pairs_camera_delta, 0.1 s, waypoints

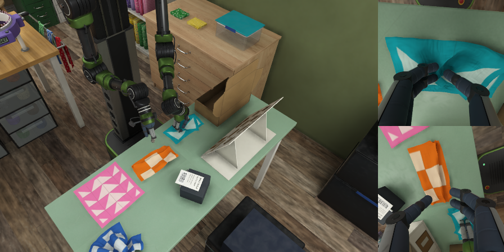R -186 51 1326, 4 73 68, -48 -58 65, 32, tips 0 -25 146, 12 24 147, -12 24 147. L -42 9 1540, -2 64 77, 73 -51 45, 9, tips 0 13 145, 12 -13 146, -12 -13 146. Base. Camera 1204, 2 -64 -77

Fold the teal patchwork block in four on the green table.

R: position x=-1 y=+0 z=+0 rotation rx=+0.6 ry=-0.1 rz=-0.4 thumb thumb_x=+0 thumb_y=+0 thumb_z=+0 index index_x=+0 index_y=-1 index_z=+0 middle middle_x=+0 middle_y=+0 middle_z=+0 | L: position x=+0 y=+1 z=+2 rotation rx=+0.0 ry=-0.2 rz=+0.1 grip=-8 thumb thumb_x=+0 thumb_y=-6 thumb_z=-3 index index_x=+0 index_y=+5 index_z=-2 middle middle_x=+0 middle_y=+6 middle_z=-2 | base forward=+0 left=-1 turn_left=+0.0
